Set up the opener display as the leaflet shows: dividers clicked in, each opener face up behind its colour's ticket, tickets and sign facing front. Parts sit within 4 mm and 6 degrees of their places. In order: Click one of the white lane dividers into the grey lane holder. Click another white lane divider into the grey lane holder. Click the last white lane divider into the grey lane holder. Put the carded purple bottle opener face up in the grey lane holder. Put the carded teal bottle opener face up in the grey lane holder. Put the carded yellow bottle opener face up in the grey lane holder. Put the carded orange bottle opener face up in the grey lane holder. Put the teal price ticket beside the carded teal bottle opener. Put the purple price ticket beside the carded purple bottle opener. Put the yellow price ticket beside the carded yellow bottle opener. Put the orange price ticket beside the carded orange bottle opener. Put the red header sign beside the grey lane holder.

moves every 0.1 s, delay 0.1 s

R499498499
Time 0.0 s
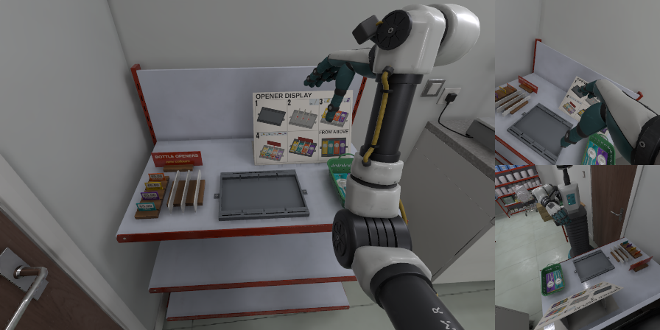C539 R538551376464591520479471594096t515488623i521606624m504606625r487607622l472604602e546582306 E505538

B501502504
B502506515
B503511529
B505516543
B507521554
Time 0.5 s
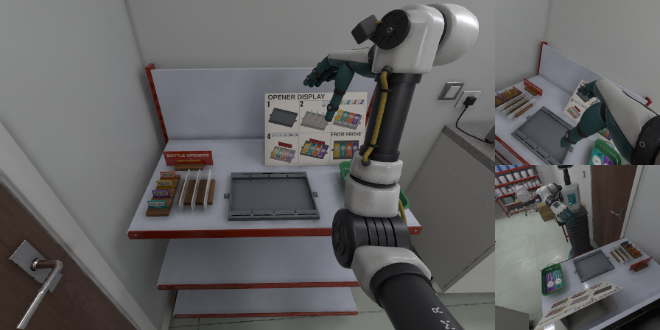C539 R537551376464591520479471594096t515488623i521606624m504606625r487607622l472604602e545582307 E505538

B508525564
R498499499 B508527570
B508528573
B508528573
B508527571
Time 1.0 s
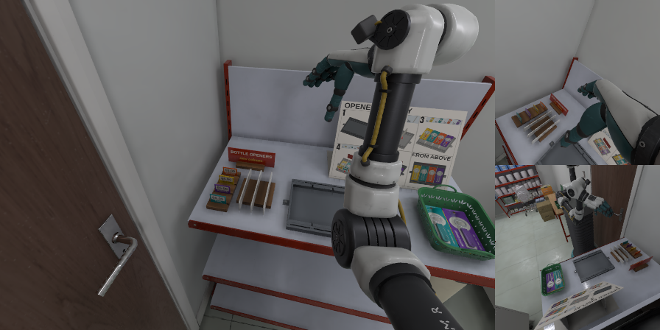C539 R537551376464591520479472594096t515488623i521606624m504606625r487607622l472604602e549582304 E505538

B508525564
B507522556
B505517544
B503511531
B502506516
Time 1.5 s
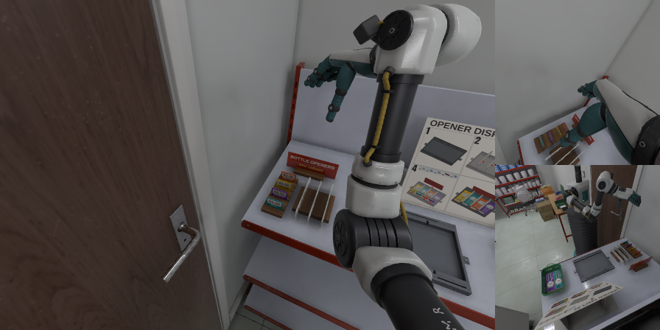C539 R538551375464591520479472594096t515488623i521606624m504606625r487607622l472604602e549583305 E505538

hold
hold
hold
hold
hold
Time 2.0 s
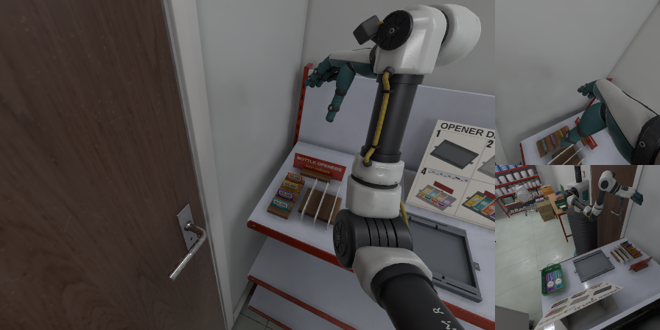C539 R538551376464591520479472594096t515488623i521606624m504606625r487607622l472604602e546583307 E505538

hold
hold
hold
hold
E490502
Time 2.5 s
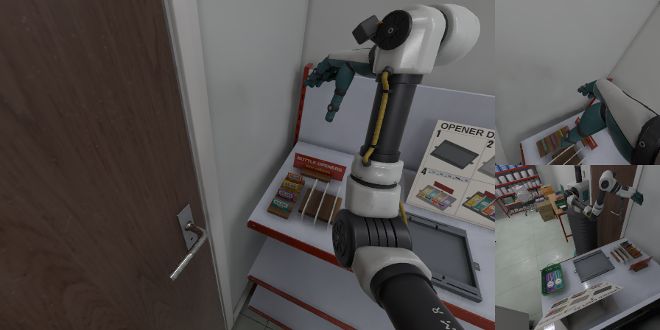C539 R538551376464591520479472594096t515488623i521606624m504606625r487607622l472604602e546583306 E505538

E464507
E431514
E403520
E391523
E400521
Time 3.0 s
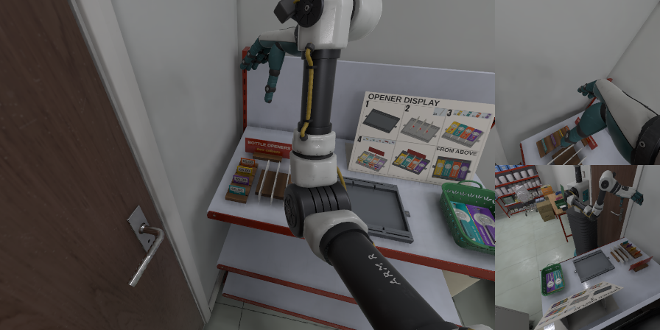C542 R494550382460591509453472584096t515488623i521606624m504606625r487607622l472604602e522581318 E488541

E428515
hold
hold
hold
hold
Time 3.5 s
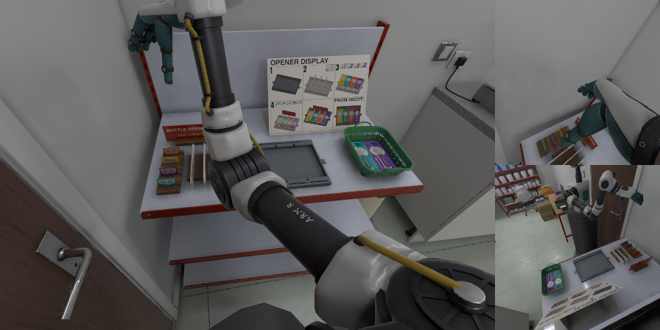C546 R448549374459591496430472565096t515488623i521606624m504606625r487607622l472604602e494580322 E471545

R499498498
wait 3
Ri501500500r500489501l500498501
Ri502500500m501500500r500458494l502476507
Ri502500500m502500500r502437467l506446496
Rm502500500r503450448l507439468
Rr502477457l505462455
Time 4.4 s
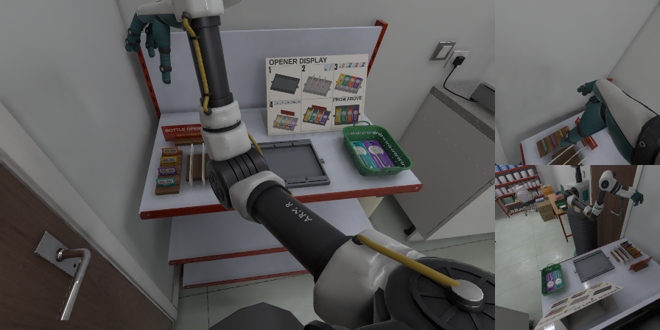C546 R447549374459591496430472565096t515488623i523605624m505606625r488550602l476562605e494580322 E471545

Rl501489465
Rl500500486
Rt500501500i501499500m500499500r500501495l500501494
R500502500501499499500t500512501i500485501m500488500
R501507503502497499500i500485501
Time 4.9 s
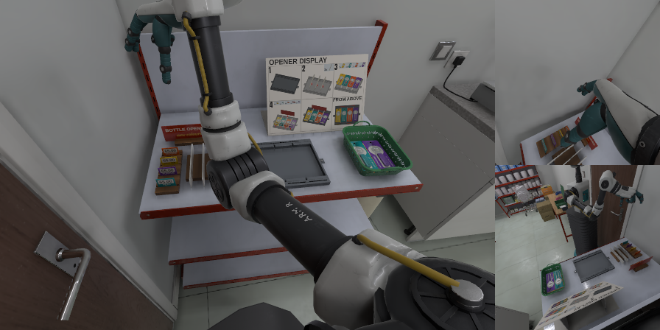C546 R447549374459591496430472565096t515488623i523605624m506606625r490540569l478538562e494580322 E471545

R503519508503493497500t500514501i500487500m500488500
R505533513505490495500t500512500i500489500m500488500
R508546517508487493500t500513500i500488500m500488500
R510553519510486492500t500513500i500488500m500488500
R512557520511485491500t500512500i500488500m500488500
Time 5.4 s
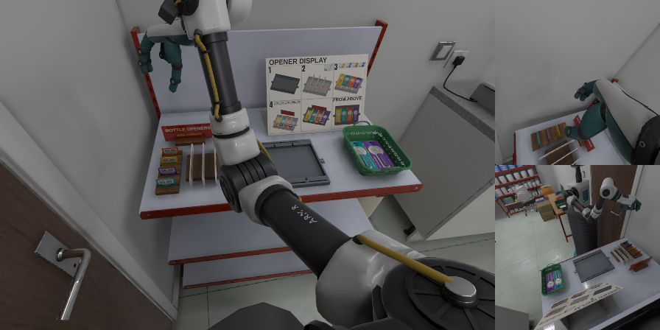C546 R450562380466594497420472553061t515508624i523583625m506586625r490540566l478539560e500586323 E471545

R512557520511485490500t500510500i500488500m500488500
R513557519512485490500t500509500i500488500m500488500
R514557519513485490500t500509500i500495500m500489500
R515557519513485490500t500509500i500496500m500495500
R516557519513485490500t500504500m500496500
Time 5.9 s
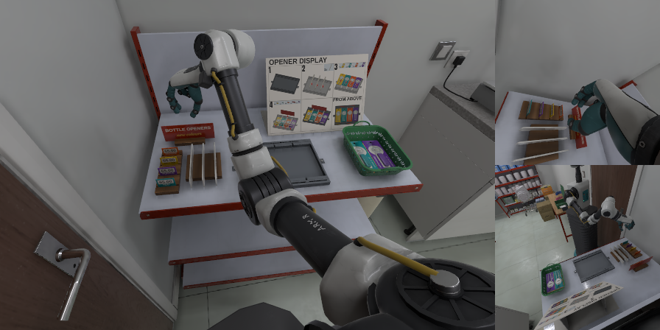C546 R457594392483598511405481523025t515526625i523565625m506566626r490540566l478539560e510596321 E471545

R517558518513485490500t500500499i500499500m500499500
R517558517513485491500t500506498i500496499m500495498r500500499l501500499
R517554516513486491500t500501500i500499500m500499500
R516549514511487492500t500506499i500497499m500497499r500500499
R512539510509490494500t501511497i499495498m500495498r500500497l500500497
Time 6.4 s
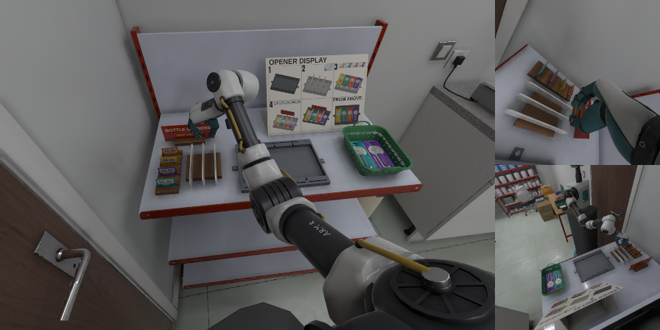C546 R465620401493596526400493498015t515532623i524562625m506562625r490540566l479539559e514600320 E471545

R508527506506494496500t500499500i500501500m500501500r500500501l500500501
R504513502503497498500r500500501l500500501
R501504500
hold
Rt500499501
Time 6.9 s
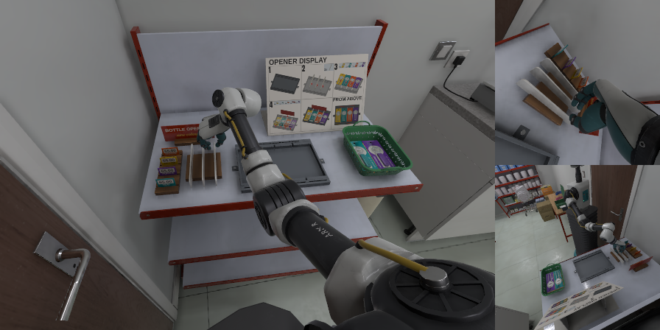C546 R469633405495594534401500487017t515531624i523563625m506563625r490540566l479539559e515601320 E471545

hold
hold
R500498498
R500497497
R499496497
hold
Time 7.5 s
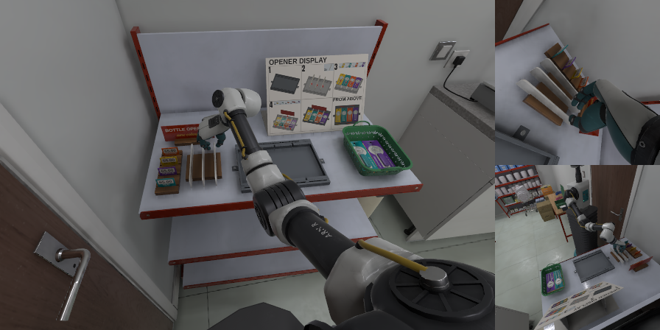C546 R469633404495594534401500487018t515530624i524563625m506563625r490540566l479539559e515601319 E471545

R499497498
hold
hold
R501507495
R501517492500501500500
R502525488
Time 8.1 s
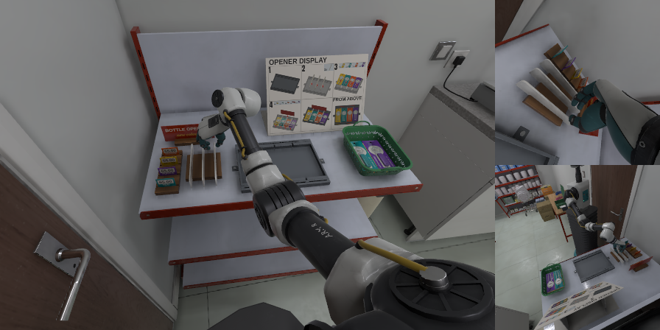C546 R469634404496594534401500487018t515530624i523563625m506563625r490540566l479539559e516603318 E471545

R501525487
R501523490
R500517495
R500509498
hold
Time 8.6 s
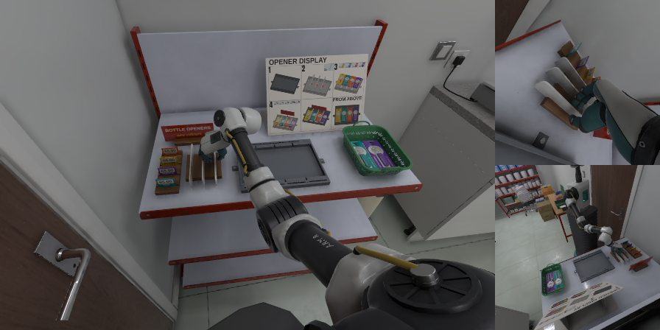C546 R470645400496594534401500488018t515530624i524563625m506563625r490540566l479539559e517608314 E471545

hold
Rt500505500i500496500m500496500
hold
Rt500505500i500496500m500496500
Rt500505500i500496500m500496500
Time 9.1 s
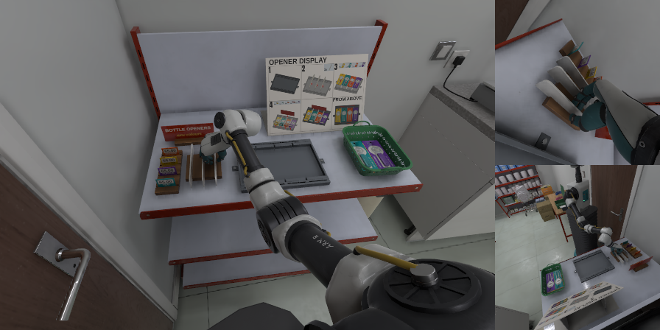C546 R470646400496594534401500488010t515534625i524559625m506560625r490540566l479539559e517608314 E471545

Rt500505500i500496500m500496500
Rt500505500i500496500m500496500
Rt500505500i500495500m500496500
Rt500502499i500498500m501500500
Rt501510496i499497498m500497498r500500499l500500499
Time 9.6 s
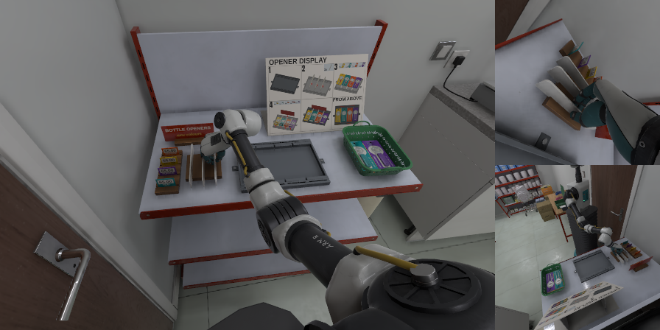C546 R470646400496594534401500488002t515539625i524555626m506555625r490540566l479539559e517608314 E471545

Rt502518493i498494497m499494496r500500497l500500497
Rt502522491i498490496m499490495l501500497
Ri498490496r500500497
Rr500500497l501501498
Rl501501498
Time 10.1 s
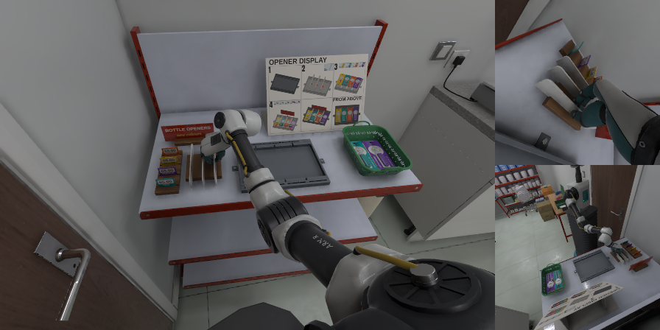C546 R470646400496594534401500488000t515541624i524555625m506555625r490540562l479539556e517608314 E471545

Rr500500497l500500498
Rl500500498
R499495498r500501497l500500498
R499488498
R500478498r500501498l500501498
R501467499
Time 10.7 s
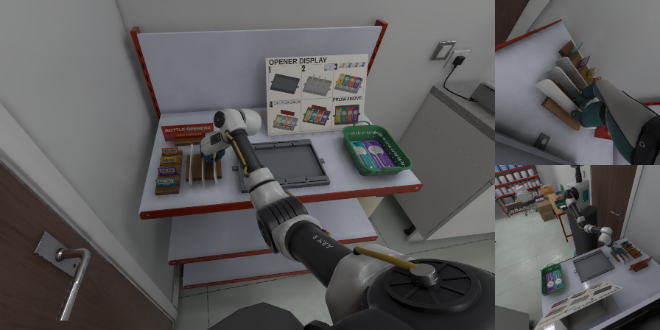C546 R470644400496594534401500488000t515541624i524555625m507555625r490541558l479540553e517608314 E471545

R513468501499499499500
R534477504498498499500r500501499l500501499
R553490506498497500500
R563497506498497500500
R566499505498497501500r499501499
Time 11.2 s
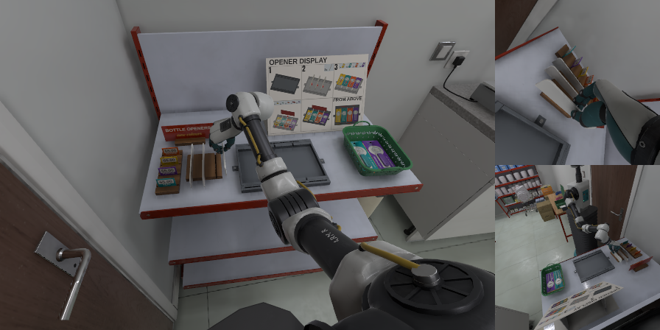C546 R485634402495595532401500485000t515541624i524555625m507555625r490542556l478542551e531605319 E471545

R565500504
R565501503499499501500
R565502502500499501500
R566503502500500502500
R566504501501502502500
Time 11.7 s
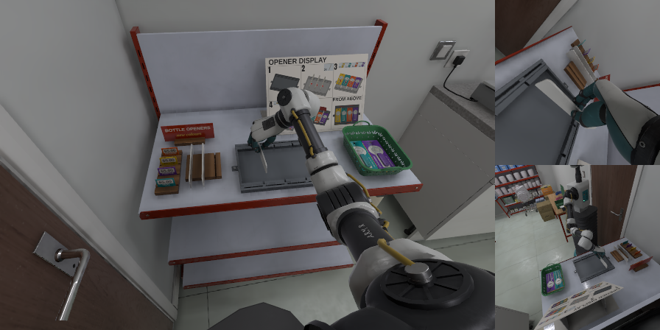C546 R517635404493595531402498483000t515541624i524555625m507555625r490542556l478542551e556601319 E471545

R563505500501503502500
R558506499502503503500
R546507498
R531507498501502501500
R514504498
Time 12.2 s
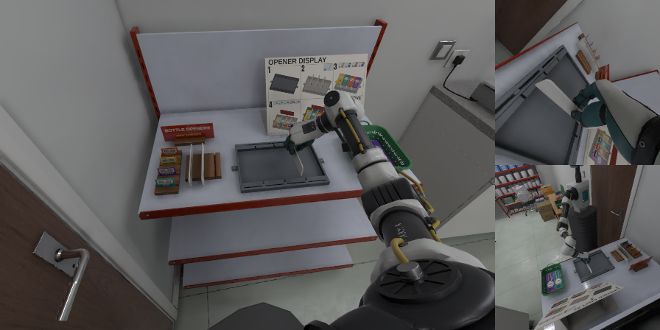C546 R544639404490594533401494486000t515541624i524555625m507555625r490542556l478542551e572594315 E471545

R505501498
hold
hold
hold
R500499499
R500501499
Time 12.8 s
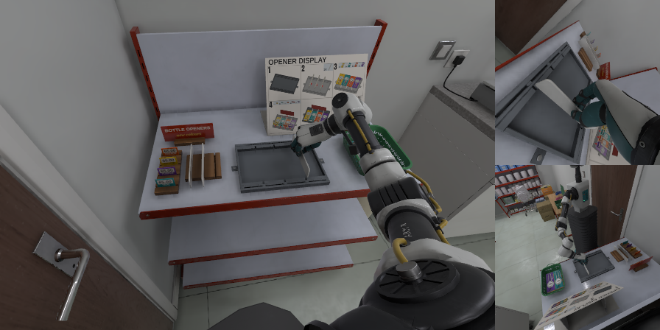C546 R547640404490594533401494487000t515541624i524555625m507555625r490542556l478542551e573594315 E471545

R500503500501501501500t503520492r500501500
R500503500
R500503499
R500501498
R499501498
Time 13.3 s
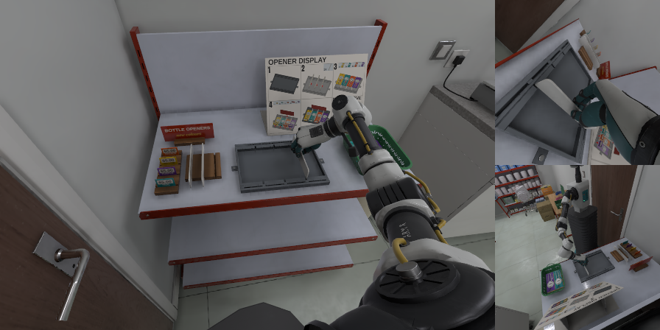C546 R547642405490594534401493488000t515541624i524555625m507555625r490543556l478542551e572595315 E471545

R498501499
R497501499
R498501499
R499501498
R500502498
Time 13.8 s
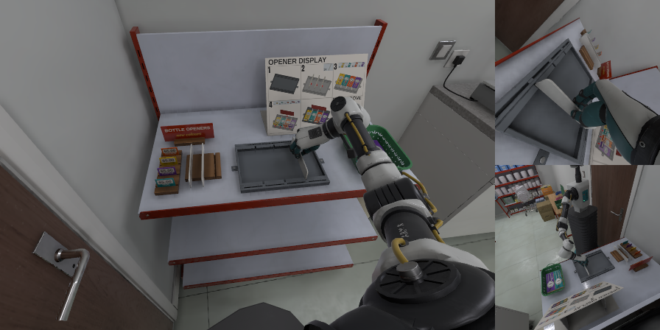C546 R547644405490594534401494488000t515541624i524555625m507555625r490543556l478542551e571595316 E471545

R500503498
R500503498
R500503498
R500503498
R499502498
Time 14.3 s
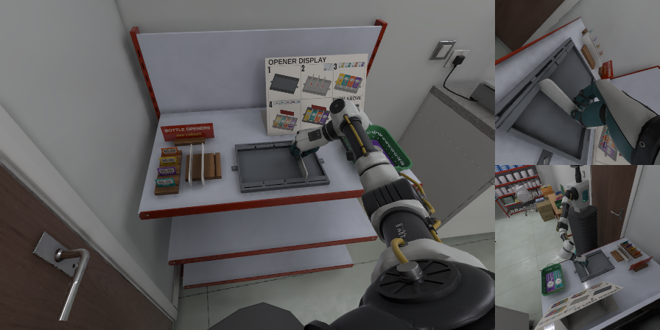C546 R547646405490594534401494488000t515541624i524555625m507555625r490543556l478542551e570596316 E471545

hold
R500498498
R500498499
hold
hold
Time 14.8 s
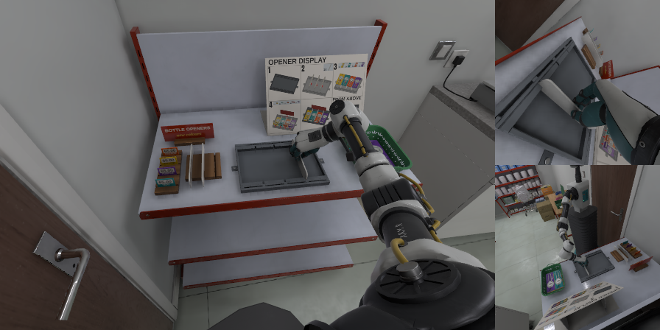C546 R547647405490594534401494488000t515541624i524555625m507555625r490543556l478542551e570596316 E471545

R499498498
hold
hold
R499500499
R499502498
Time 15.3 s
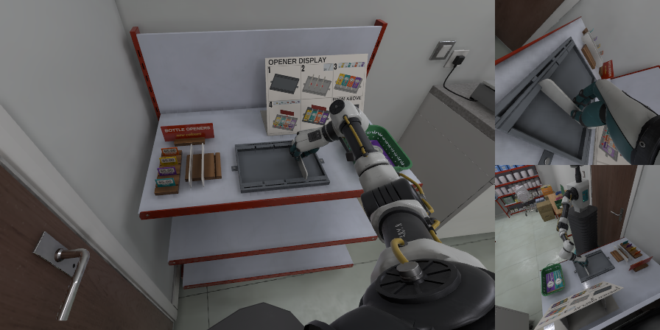C546 R547647405490594534401494488000t515541624i524555625m507555625r490543556l478542551e570596316 E471545

R499505498
R500506498
R500507499
R500508499
hold
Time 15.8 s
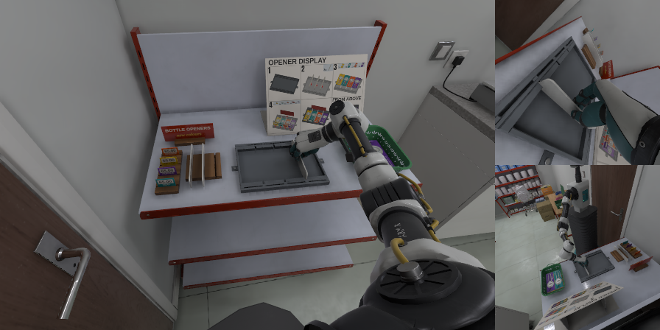C546 R547647406490593534401493488000t515541624i524555625m507555625r490543556l478542551e569596317 E471545

R499506499
R499503499t504519492m499490495
R499499499
R499496499
R499494499
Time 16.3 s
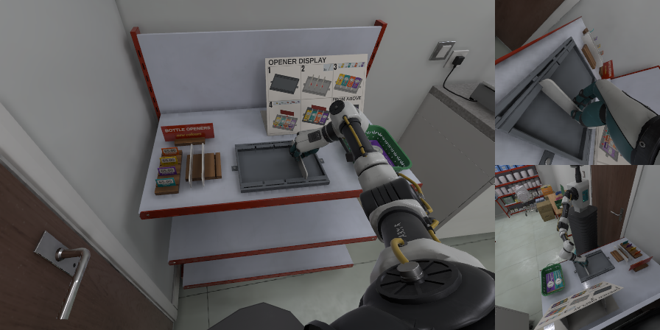C546 R547647405490594534401493488000t515541624i524555625m506555625r490543556l478542551e570596316 E471545

hold
R499494498
hold
hold
R499495498t502514494i498493497m499493496
R500496498t500504499i500498499m500498499
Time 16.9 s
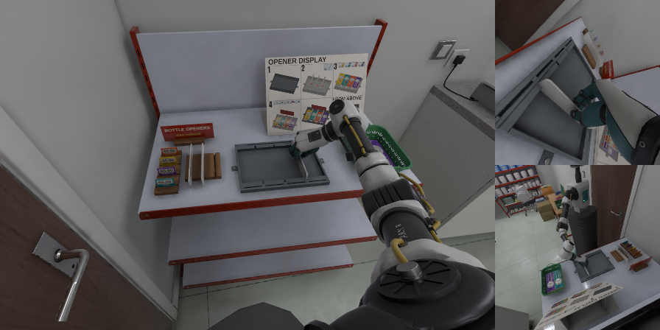C546 R546647405490594534401494488000t516541624i524555625m506555625r490543556l478542551e570596315 E471545

Rt500499500i500501500m500501500
R500497498t500497500i500503500m500503500
Rt500494500i500505500m500505500
Rt499490500i500508500m500508500r500500503l500499501
Rt499493500i500505500m500505500r500498506l501498505
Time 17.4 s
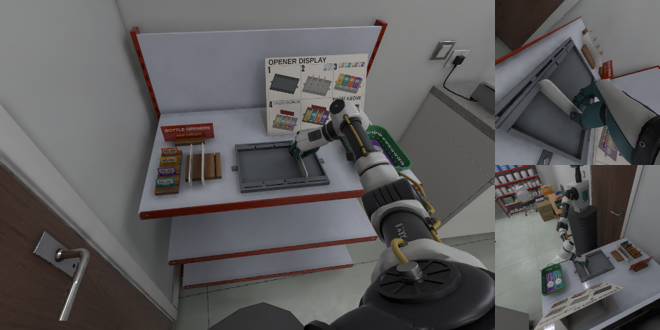C546 R547646405490594534401494488012t516534625i524560625m506561625r490543556l478542551e570596316 E471545

Rr500499504l500498504
Rr500498505l501499506
Rr500499504
Rr500498503l501500504
R499499498r500500502
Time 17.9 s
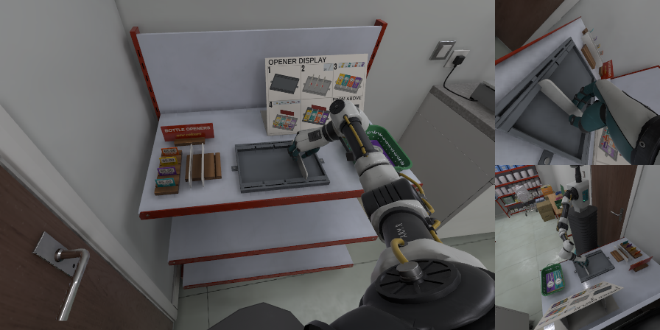C546 R547646405490594534401494488018t515530624i524563625m506563625r490541564l479539558e570596316 E471545

Rr500500502
hold
hold
R500490498
R498482498
R488474499
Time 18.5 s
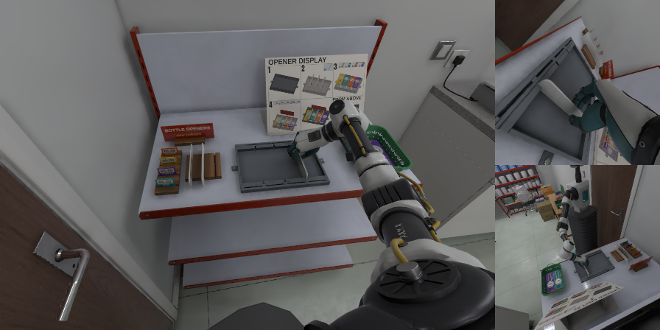C546 R547645405490594534401494488018t515530624i524563625m506563625r490540566l479539560e571595315 E471545

R474472499499499499500
R455477500498498499500
R440485501498497498500
R431492501499497498500
R430493500500498498500
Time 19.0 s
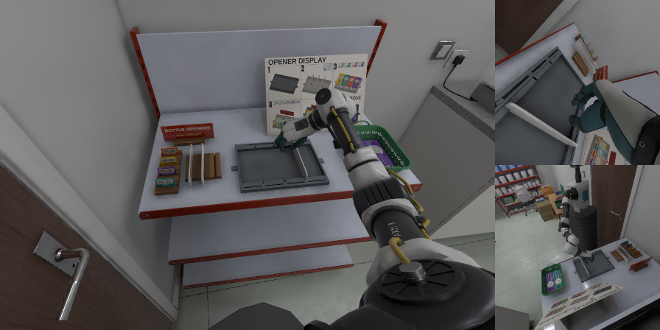C546 R528636406491594531401495485018t515530624i524563625m506563625r490540566l479539560e558599319 E471545

R431494498
R432494497500499499500
R432495496500500499500
R431495496501501498500
R431494495
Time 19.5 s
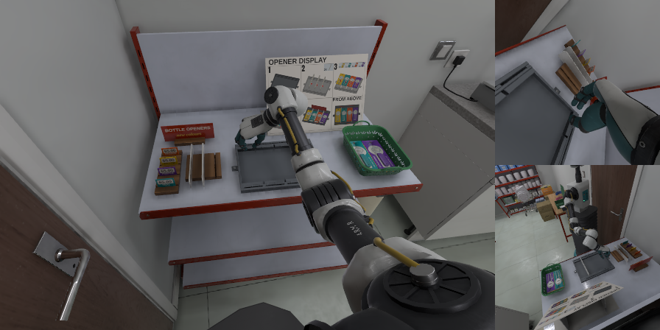C546 R494634405492595531401497484018t515530624i524563625m506563625r490540566l479539560e532603321 E471545

R432493495501501499500
R437494494502502499500
R443495494502503499500
R458497495502502499500
R474499496
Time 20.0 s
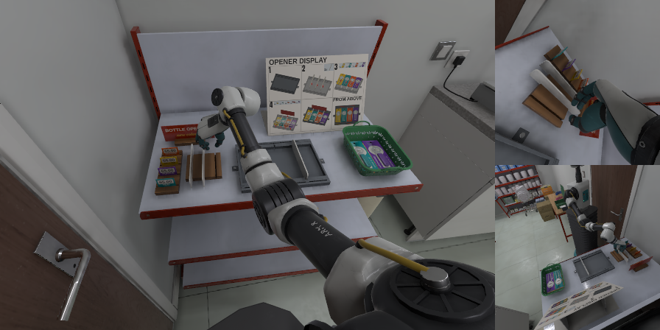C546 R466632404495594533401499487018t515530624i524563625m506563625r490540566l479539560e513600320 E471545

R488500497501501500500
hold
hold
hold
R500507496
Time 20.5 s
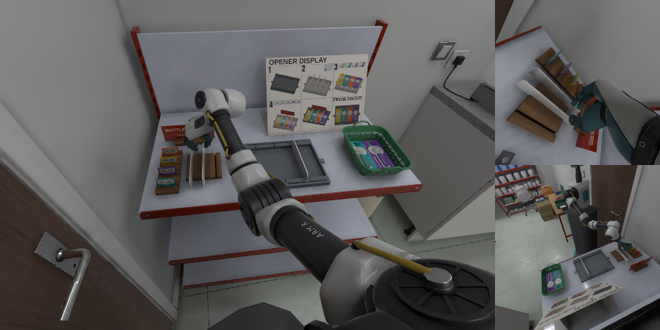C546 R459632403496594534401500488018t515530624i524563625m506563625r490540566l479539560e508599318 E471545

R501517492
R502525488
R502525487
R501523489
R500518494
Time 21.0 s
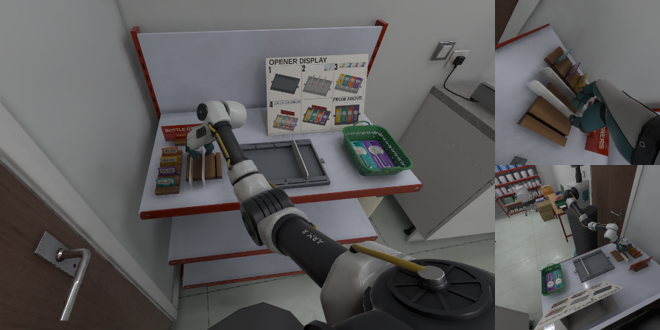C546 R460643399496594534401500488018t515530624i524563625m506563625r490540566l479539560e509605314 E471545

R499509498
hold
hold
R500498498t500505500i500496500m500496500
hold
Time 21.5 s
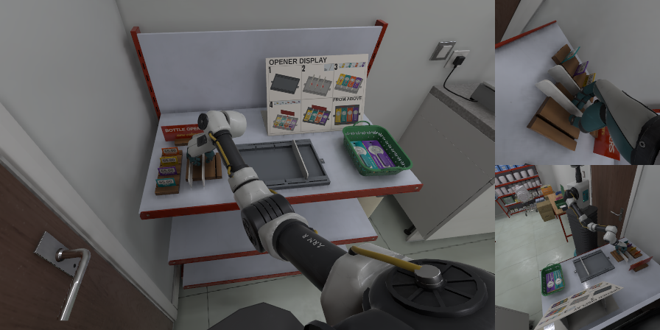C546 R460646399496594534401500488018t515531624i524563625m506563625r490540566l479539560e509606313 E471545

Rt500505500i500496500m500496500
Rt500505500i500496500m500495500
R500498499t500505500i500496500
Rt500505500i500495500m500495500
Rt500505500i500495500m500495500
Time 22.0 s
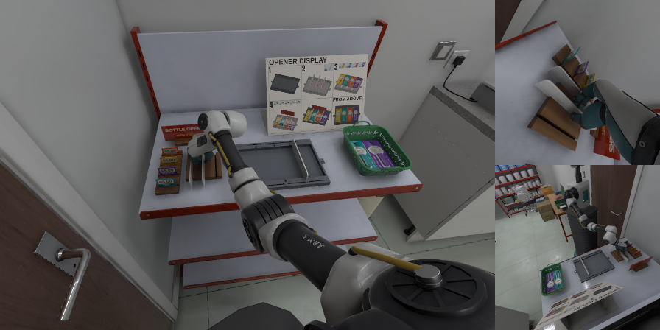C546 R460646399496594534401500488003t515538625i524556625m506556625r490540566l479539560e510606313 E471545

Rt500502500i500498500m500499500
Rt501510496i499497498m499497498r500500499l500500499
Rt502518493i498494497m499494496r500500497l500500497
Rt502523490i497491496m499490495
Rt502521491i497490496r500500497
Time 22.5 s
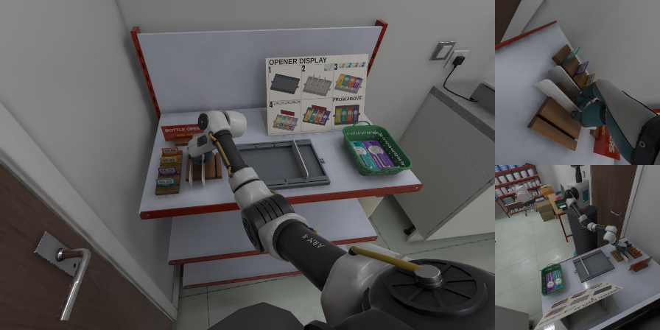C546 R460647399496594534401500488000t515541624i524555625m506555625r490540564l479539558e510606313 E471545

Rr500500497l501501498
Rl501501498
Rm500490495r500500497l501501498
Rl500500498
R500494499r500501497l500500498
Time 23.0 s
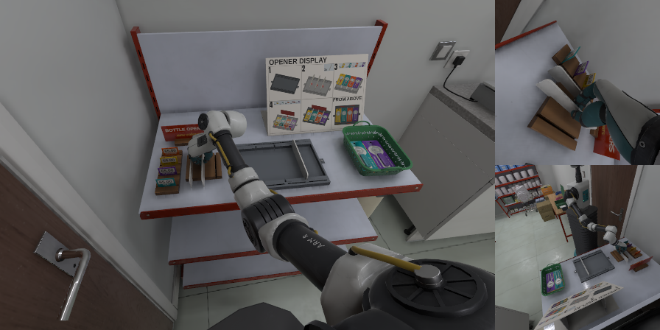C546 R460646399496594534401500488000t515541624i523555625m507555625r490540560l479541554e510606313 E471545

R500486498
R500475499r500501498l500501498
R501465499
R515465500
R538475501500499500500i499490496r500501499l500501499
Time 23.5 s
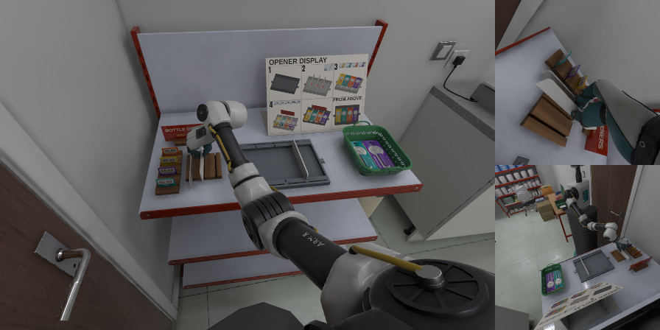C546 R462635399496594534401500488000t515541624i523555625m507555625r490541557l478541552e511605315 E471545

R559489503499499501500
R569498504499499502500
R570502504499499502500
R569504503
R569506503500499501500
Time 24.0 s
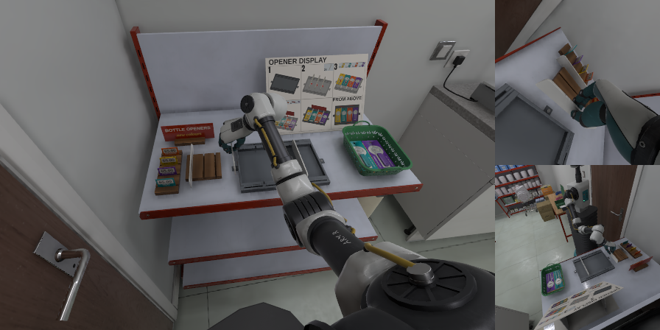C546 R489633401493594533401498487000t515541624i524555625m507555625r490542556l478542551e531608317 E471545

R568508502500500502500
R567508502500500502500
R562509502500500502500
R550509502500500502500m498489494r499501499
R534509501
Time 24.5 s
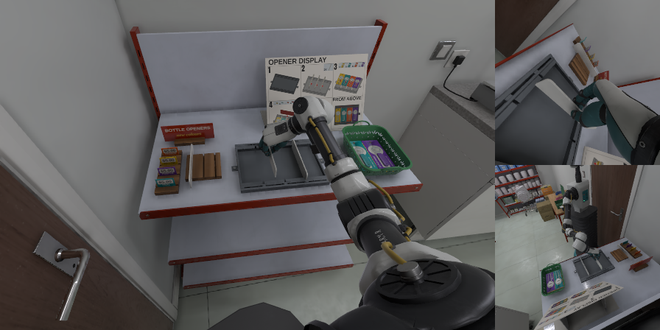C546 R524639403490594533401494486000t515541624i524555625m507555625r490542556l478542551e563602315 E471545

R517505499
hold
hold
R500498499
hold
